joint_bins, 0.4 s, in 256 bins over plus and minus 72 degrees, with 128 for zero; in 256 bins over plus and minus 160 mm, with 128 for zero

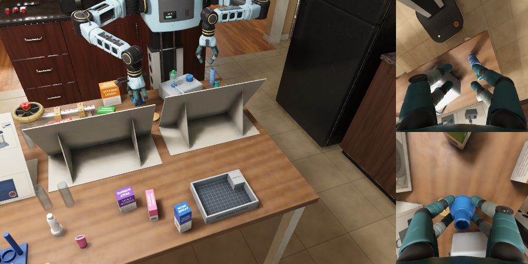R joints 80 65 -91 99 -96 81 26, 476 -330 947, 1 0 -100, -99 -15 -1, 26, tips 20 -20 131, 19 22 130, -19 23 131, -19 -22 131. L joints 85 38 -88 127 -94 91 148, 341 77 1011, 0 0 -100, 52 86 0, 34, tips 19 25 131, 19 -25 131, -19 -25 131, -19 25 130. Torso joints 756. Base. Camera 1576 -543 1731, -68 32 -66, 40 91 3

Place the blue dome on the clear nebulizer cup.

131 128 130 135 129 133 106 24 128 128 128 128 128 128 128 128 128 128 128 128 128 128 128 128 128 128 128 78 128 128 128 128 128 128 128 128 128 128 128 128 128 128 128 128
